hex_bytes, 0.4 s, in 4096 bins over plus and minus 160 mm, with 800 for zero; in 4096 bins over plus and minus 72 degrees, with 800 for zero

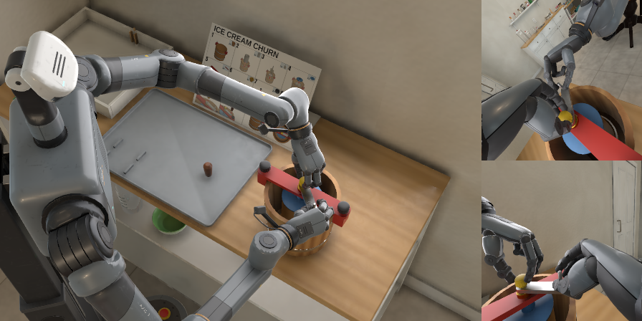R 167 1322 853, 22 59 78, 94 -35 1, 13, tips 17 32 124, 25 62 125, 6 62 125, -13 40 67. L 144 1315 938, 0 100 2, -49 -2 87, 18, tips 17 -29 123, 25 -64 124, 6 -63 124, -14 -42 57. Base. Camera 1572, -2 79 61, 100 2 0

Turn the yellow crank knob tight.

800800800800800800DF58008008008008008008008008008008008008038117F77FA807C37F8C7F884781A8007D18138007F080B800800800800800800
